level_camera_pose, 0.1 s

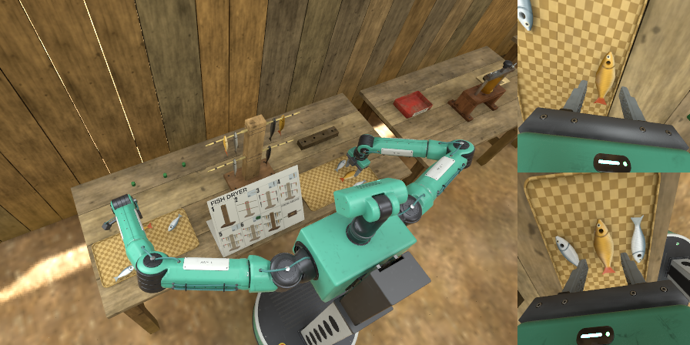R 581 1417 963, 0 100 0, 54 0 -84, 56. L -425 1419 614, 0 100 0, -52 0 86, 55. Base. Camera 1481, 6 84 54, 100 -8 0
R645854491500600500554500416056 L394855403500600500448500586055 B500500500

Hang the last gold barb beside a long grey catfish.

R646856491500600500555500416056 L394856403500600500448500585055
